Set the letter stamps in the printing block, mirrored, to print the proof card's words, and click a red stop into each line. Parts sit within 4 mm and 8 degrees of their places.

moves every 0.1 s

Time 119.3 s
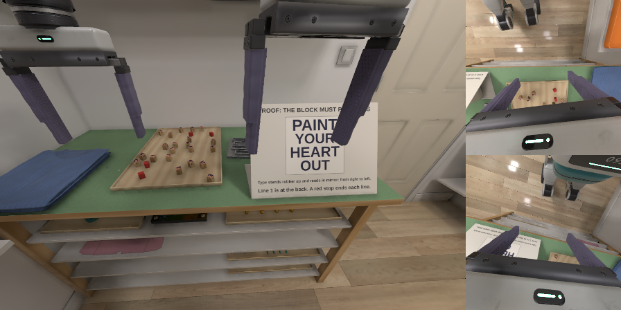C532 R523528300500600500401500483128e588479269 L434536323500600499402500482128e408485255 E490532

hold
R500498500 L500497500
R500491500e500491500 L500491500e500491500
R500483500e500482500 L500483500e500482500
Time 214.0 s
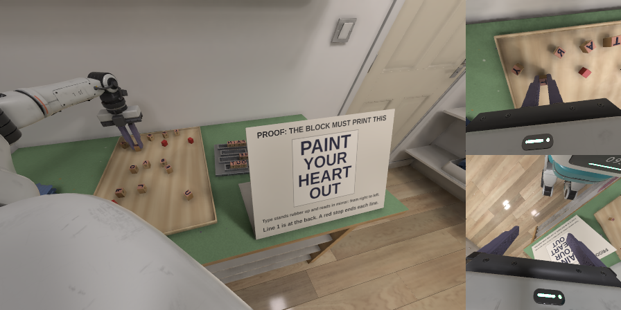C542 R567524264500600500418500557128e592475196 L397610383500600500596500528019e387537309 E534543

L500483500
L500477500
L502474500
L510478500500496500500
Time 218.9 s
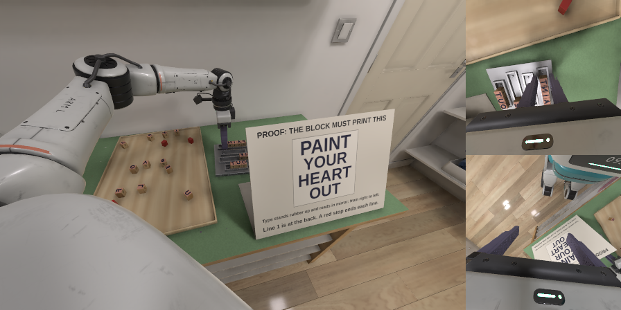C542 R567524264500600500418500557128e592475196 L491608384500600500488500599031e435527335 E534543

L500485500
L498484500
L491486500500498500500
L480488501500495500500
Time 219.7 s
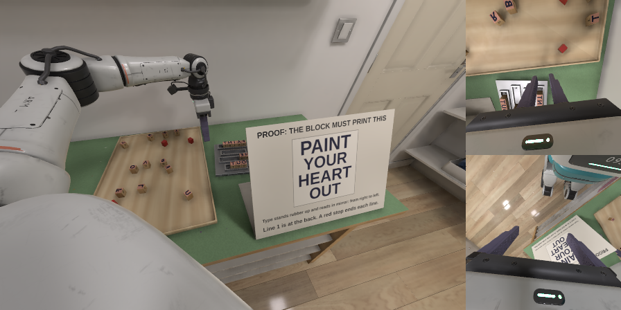C542 R567524264500600500418500557128e592475196 L472599385500600501472499596031e417525330 E534543

L440500502499485500500e465503483
L440500501500485501500
L440500501500485501500
L439500501499485501500
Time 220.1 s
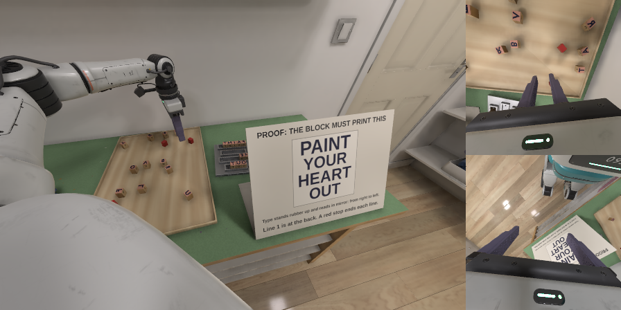C542 R567524264500600500418500557128e592475196 L442599386500600500448500586031e402528322 E534543

L440500502500486500500
L440500502500486500500
L439500501500485501500
L440501501500485501500
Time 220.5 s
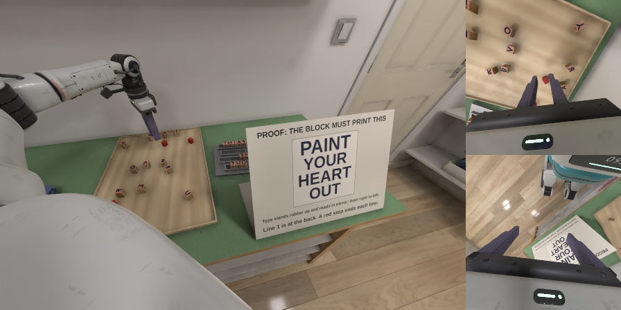C542 R567524264500600500418500557128e592475196 L416599386501600500431500572031e392532315 E534543

L440501502500485501500
L441500502500486501500
L447500501500487501500
L454501501500489501500
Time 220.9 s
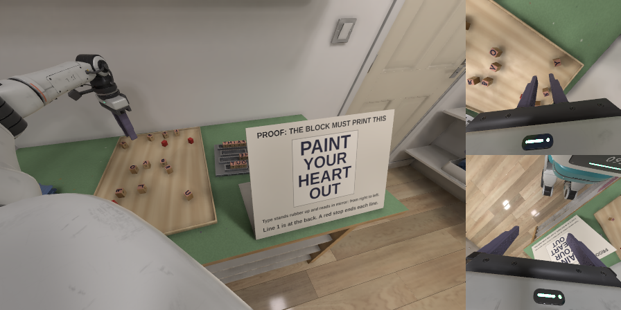C542 R567524264500600500418500557128e592475196 L393599387501600500418500558031e389534312 E534543

L466502501500492501500
L477505501500494501500
L487508501
L494510501500499501500
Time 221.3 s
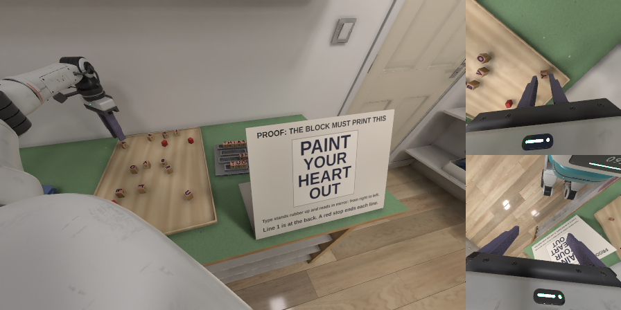C542 R567524264500600500418500557128e592475196 L380601387500600500412500548031e391534313 E534543

L499509501
L500506501
hold
L501501500
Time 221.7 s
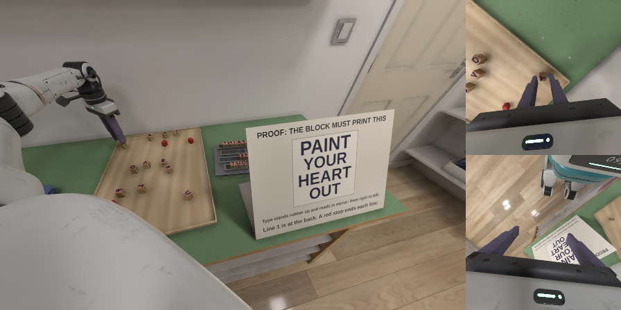C542 R567524264500600500418500557128e592475196 L379604387500600500412500548031e391534313 E534543

hold
hold
hold
L500499501
L501498502
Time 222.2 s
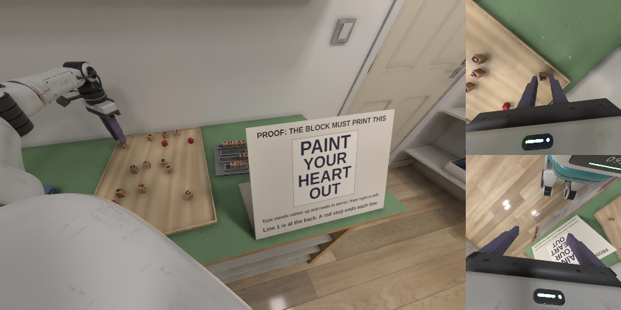C542 R567524264500600500418500557128e592475196 L379604388500600500412500548031e391534313 E534543

L503498502
L503499502
L502501501
L501502501
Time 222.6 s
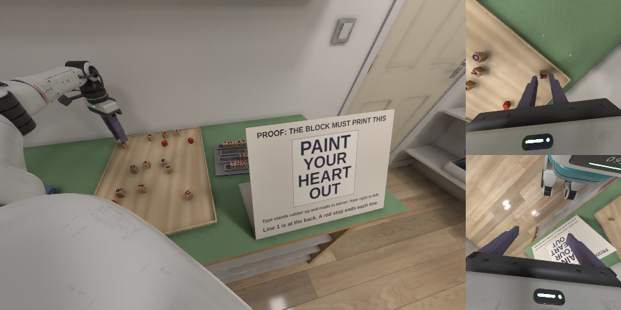C542 R567524264500600500418500557128e592475196 L380604388500600500412500548031e392534314 E534543

hold
L500501500
hold
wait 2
L499504500500501500500
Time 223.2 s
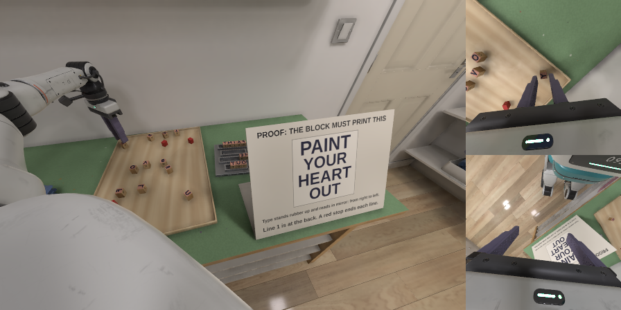C542 R567524264500600500418500557128e592475196 L380604388500600500412500548031e392534314 E534543

L498509500
L499513500500501500500
L500514500
L500511500
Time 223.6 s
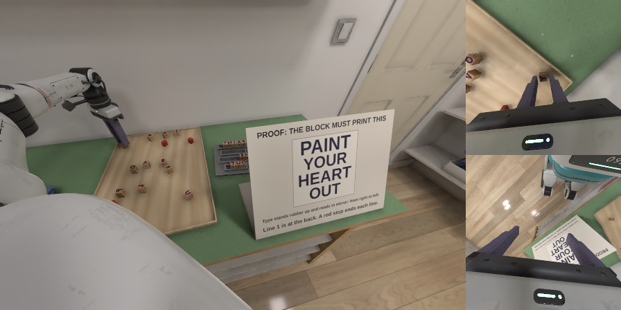C542 R567524264500600500418500557128e592475196 L380609388500600500413500549031e392535315 E534543

L500506500500500500469
L500503500
hold
hold
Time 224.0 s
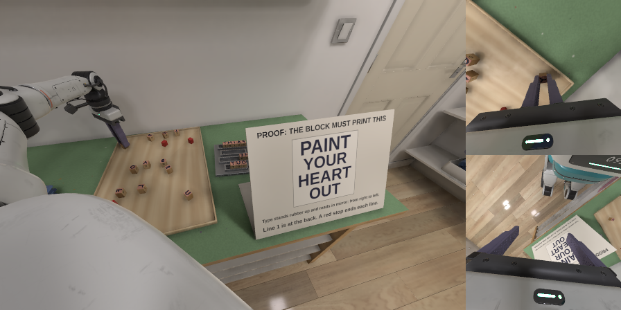C542 R567524264500600500418500557128e592475196 L380611388500600500413500549019e392536315 E534543

L500498500
L500491500
L500483500
L500477500
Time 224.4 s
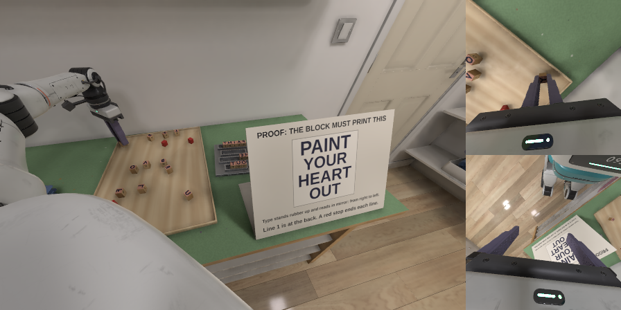C542 R567524264500600500418500557128e592475196 L380607388500600500413500549019e392535314 E534543

L501474500500501500500
L507478499500507500500
L516484498500514500500
L529489497500526500500
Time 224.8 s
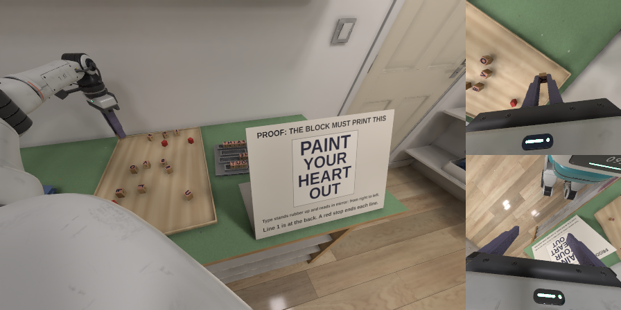C542 R567524264500600500418500557128e592475196 L383598388500600500419500558019e391534313 E534543

L542492497500538500500
L547496496500543500500e499497498
L548499495499543500500e502496501
L548500495499543500500e505496504
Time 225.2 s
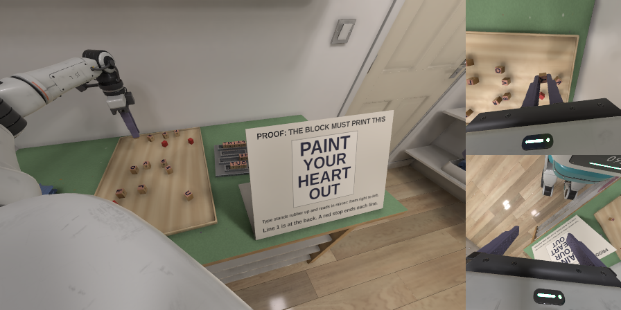C542 R567525264500600500417500556128e592476196 L402596386499600500467499594019e390533312 E534543

L547500496500543500500e505496504
L547500496500542499500
L548500496500542499500
L547500496500543500500
